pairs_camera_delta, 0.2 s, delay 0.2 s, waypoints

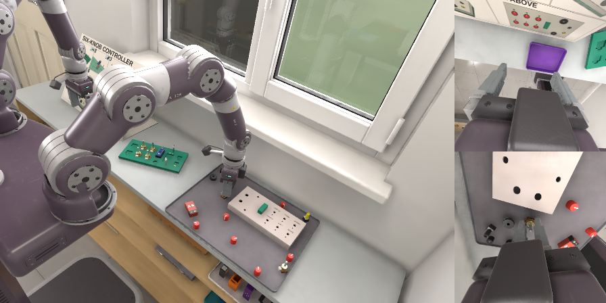R 0 127 1000, -13 77 62, -19 60 -78, 20. L -530 -158 1109, -14 77 63, 79 47 -40, 94. Base. Camera 1507, 13 -77 -63

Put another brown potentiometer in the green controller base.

R: position x=+0 y=+2 z=+2 rotation rx=+0.5 ry=+0.2 rz=-0.2 | L: position x=+0 y=+0 z=+0 rotation rx=-0.1 ry=+0.1 rz=-0.2 | base forward=+1 left=+1 turn_left=+0.0
